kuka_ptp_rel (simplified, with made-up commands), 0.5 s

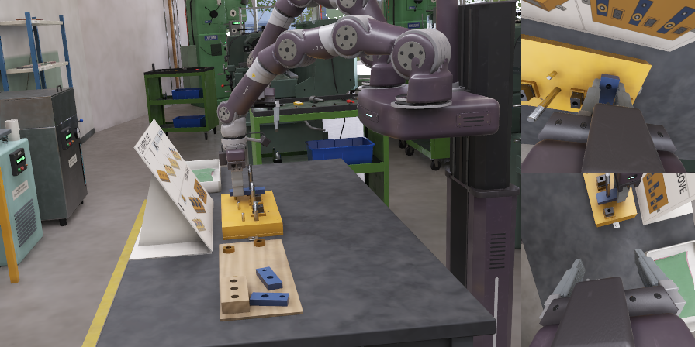R joints 37 27 40 77 31 55 -149, 411 -338 202, 7 48 -87, 100 -3 6, 94. L joints -37 74 11 48 0 46 40, 486 -135 62, 0 0 -100, 5 -100 0, 30. Torso joints 823. Base. Camera 445 1486 506, -2 -97 -24, -100 3 -6

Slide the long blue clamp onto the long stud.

L: PTP_REL {A1 -0.11, A2 1.88, A3 -0.35, A4 -1.41, A5 0.00, A6 -0.12, A7 0.11}
L: GRIP(21.8)
